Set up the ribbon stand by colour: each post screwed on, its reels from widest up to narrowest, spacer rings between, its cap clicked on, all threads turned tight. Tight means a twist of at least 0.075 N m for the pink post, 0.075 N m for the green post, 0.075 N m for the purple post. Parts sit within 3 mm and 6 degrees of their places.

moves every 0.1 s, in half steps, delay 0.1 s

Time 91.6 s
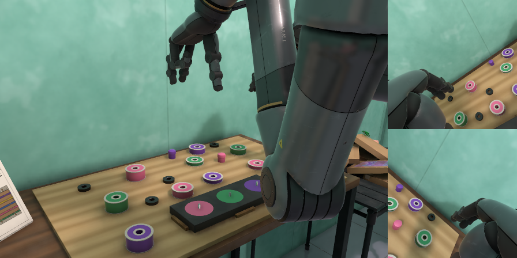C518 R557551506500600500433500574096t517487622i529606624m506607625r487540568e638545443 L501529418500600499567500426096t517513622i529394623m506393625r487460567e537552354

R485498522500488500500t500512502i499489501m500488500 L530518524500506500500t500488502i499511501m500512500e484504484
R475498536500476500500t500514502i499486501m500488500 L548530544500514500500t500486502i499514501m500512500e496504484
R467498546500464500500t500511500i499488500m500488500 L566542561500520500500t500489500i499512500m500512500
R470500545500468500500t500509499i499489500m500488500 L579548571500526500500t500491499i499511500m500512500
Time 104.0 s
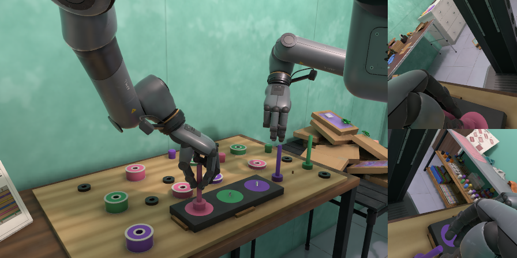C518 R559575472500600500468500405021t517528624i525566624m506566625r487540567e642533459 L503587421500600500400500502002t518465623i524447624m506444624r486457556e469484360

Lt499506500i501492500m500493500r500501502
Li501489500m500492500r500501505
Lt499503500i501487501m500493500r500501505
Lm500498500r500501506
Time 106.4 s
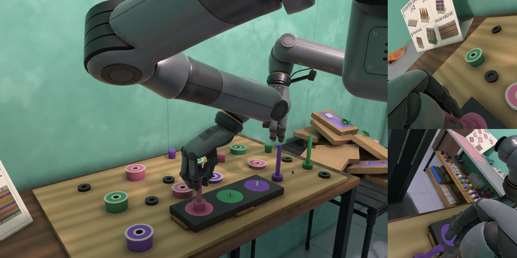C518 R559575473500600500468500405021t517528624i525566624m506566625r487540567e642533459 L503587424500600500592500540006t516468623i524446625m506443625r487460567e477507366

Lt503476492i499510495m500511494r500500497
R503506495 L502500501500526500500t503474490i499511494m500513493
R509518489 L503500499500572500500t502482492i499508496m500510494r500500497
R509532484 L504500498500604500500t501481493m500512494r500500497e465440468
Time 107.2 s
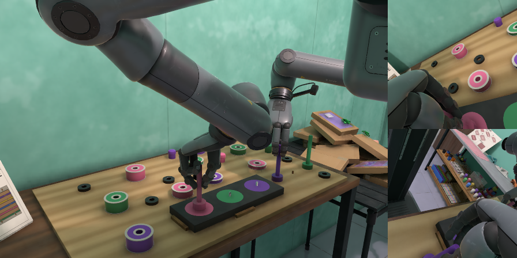C518 R560586470500600499468499405021t517528624i525566624m506566625r487540567e643535456 L504587423500600500582500442000t518462623i524450623m506443624r487460560e470493358

R500534500 L498500496500616500500r500499498
R498520499i500495500m500494500 L496500495500616500500r500499498
Rt500505500i500495500m500494500 L495500497500616500500
Rt500505500i500495500m500494500 L494500499500618500500
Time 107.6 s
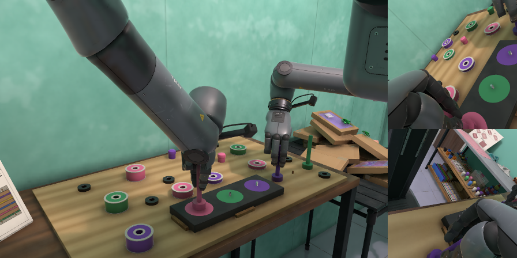C518 R560593470500600499467499405010t517534624i525561625m506559625r487540567e642536455 L504587422499600500508500400000t518462622i524450623m506443625r487459558e466481345

Rt500503500i500495500m500494500 L494500499500618500500r500499499
Rt500500499i500495500m500500499 L493500500498616499500
Ri500495500 L493502500498616499500
Rt500504499i500499500m500496499 L493502500499616502500
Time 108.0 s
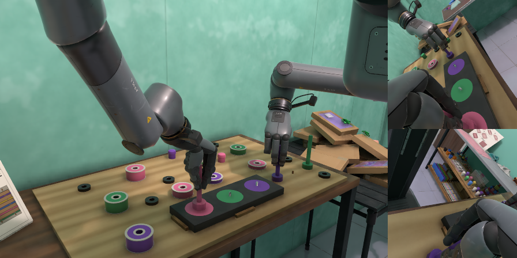C518 R560593470500600500468500405005t517534624i524555625m506557626r487540567e642536455 L504587421500600500428500431000t518462622i524450623m506443625r486458556e466478345

Rt501516496i500495498m500490497r500500498 L495502501499616502500
Rt502525491i499491495m500486494r500500497 L495502501497592501500t500486495i500505498m500509496
Rt502522492i499492496m500488494r500500497 L496502502498548499500t501500500i500500501m500501500
R500500500t502523490i499492496m500486492r500500497 L498502503500516500500t500501500i500499500m500499500
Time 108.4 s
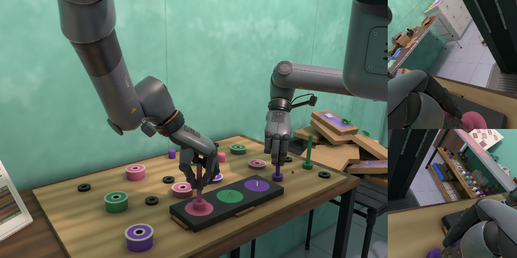C518 R560593470500600500467500405000t518538624i524552623m506556626r487540565e642536455 L503587421500600500400500498000t518462623i524450623m506443625r486458556e469481360

Rt501522491m500485492r500500497 L499502502t500501500i500498500m500498500
Rr500500497 L499502502499500502500t500501499i500498499m500498499
Rr500500497 Lt500502500i500497500m500498500
Lt499507500i501489500m500495499r500501504
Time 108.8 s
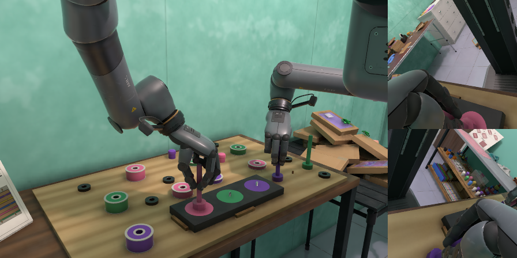C518 R560593470500600500468500405000t518538623i524552623m506556626r487540561e642536455 L503587421500600500400500501003t518464622i524448623m506440625r486458556e469481362

Rr500500497 Lt499506501i501486501m500495500r500502506
Lt499504501i501486501r500502508
R498496499t501520492i499494498m500486493r500501498 Li500495501m500499500
R494478494500498500500t501519493 Li500501501m500501500r500500504
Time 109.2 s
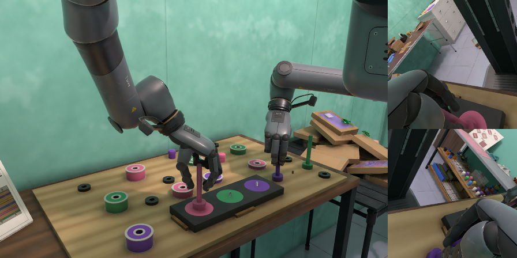C518 R560593470500600500468500405000t518538623i524552623m506556626r487540558e642536455 L503587421500600500400500501018t517470623i525434624m506435624r487460563e470481362

R485460482500494500500t500518493i500495498m500487493r500501499
R460454456500484500500t500517494m500487494r500501499
R436456431500474500500t500516494r500501499 Lr500500501
R424466419500470500500i500496498m500488494r500501499
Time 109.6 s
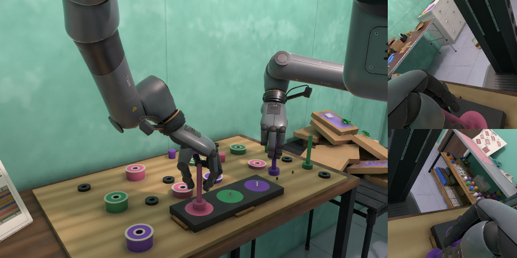C518 R554584463500600500476500403000t518538624i524553624m506556626r487542557e639536456 L503587421500600500400500501017t517470624i525436625m506436624r487460566e470481362

R426478420500472500500
R440492436500480500500t500518493i500495498m500487493
R460504456500488500500t501519492i500494497m500486492
R482506478t501521491i499493497m500485492
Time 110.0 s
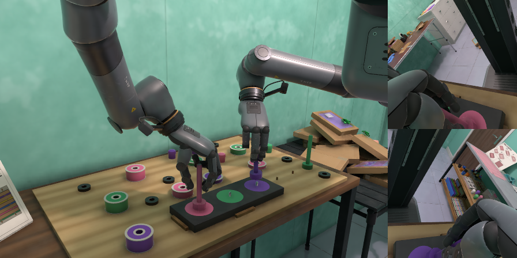C518 R540581448500600500494500400000t517538623i524553623m506556626r486543556e625537457 L502587421500600500400500501017t517470624i525436625m506436624r487460567e470481362

R497502494t500515495i500496499m500488494
Rt500514495
R500500500
R500500500
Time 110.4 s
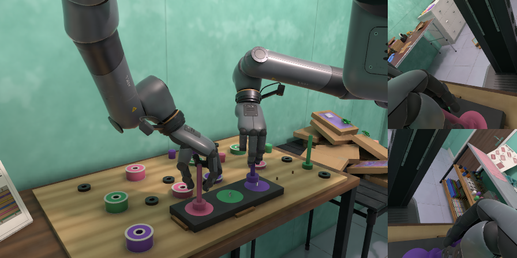C518 R538581446500600500495500400000t517538623i524553624m506556626r486543556e622538457 L503587421500600500400500501017t517470624i525436625m506436624r487460567e470481362

R502502504
R508504507499500502500
R509504508497500501500
R509504508497500501500
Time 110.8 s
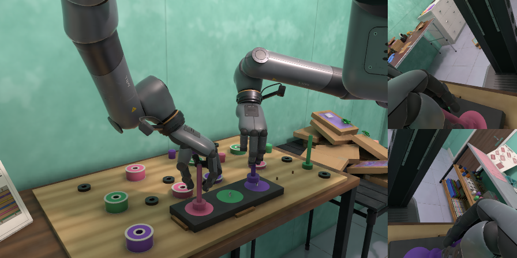C518 R539582447499600499495499400000t517538623i524553624m506556626r486543556e623538457 L503587421500600500400500501017t517470624i525436625m506436624r487460567e469481362

R507504508
R507504508499500502500
R508504507
R508506507497500501500
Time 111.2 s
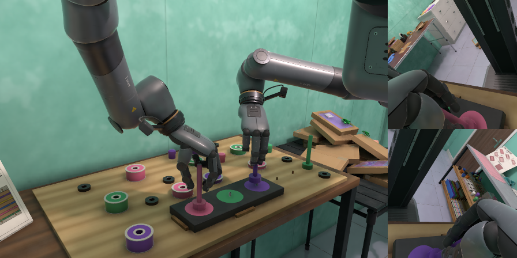C518 R541583449499600498495498400000t517538623i524553624m506556626r486543556e624538457 L503587421500600500400500501017t517470624i525436625m506436624r487460567e469481362

R507506508
R507504508499500502500
R507502508498500503500
R504506505
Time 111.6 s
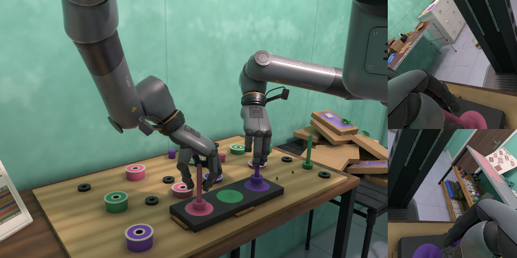C518 R542584451497600497495497400000t517538623i524553624m506556626r486543556e626538457 L503587421500600500400500501017t517470624i525436625m506436624r487460567e469481362

R502510501
R501510498
R501510498
R500510500
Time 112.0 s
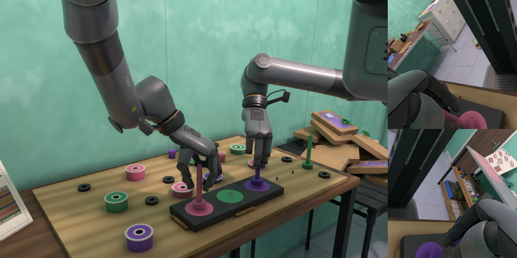C518 R543586451497600496495496400000t517538623i524553624m506556626r486543556e627538457 L503587421500600500400500501017t517470624i525436625m506436624r487460567e469481362

R500498500t500517493m500487493
R499498497t500518493i500496498
R498500499
hold
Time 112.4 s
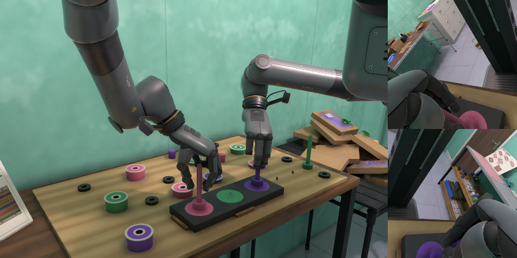C518 R543586451497600496495496400000t518537623i524552623m506556625r486543556e627538457 L503587421500600500400500501017t517470624i525436625m506436624r487460567e470481362

hold
hold
Rt499516494i500497499m500488494 L500500500500456500500
L503500499500410500500
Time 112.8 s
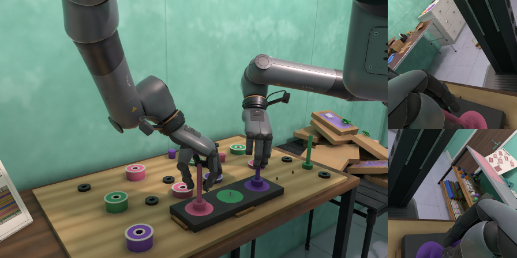C518 R543586451497600496495496400000t517537623i524552623m506556625r486543556e627538457 L503587422500600500400500497017t517470624i525436625m506436624r487460567e470481362

Rt499515495i500497499 L502498497501394498500
Rt500517494i500496498m500487493 L502498497501392498500
Rt500520493i500495498m500486493 L502500501501392498500
Rt500522491i500495498m500485492 L503500502503392499500
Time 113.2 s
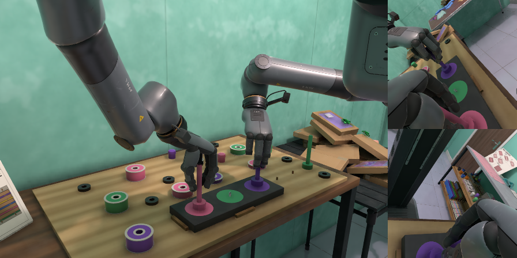C518 R543586451497600496495496400000t517537624i524552623m506556625r486543556e627538457 L503587421500600499432499427017t517470624i525436625m506436624r487460567e466479348

L503500502502392501500
L502498501500392500500t500497500i500503500m500502500
L502500501500392500500t500495500i500505500m500505500
L500502500500394500500i499505500
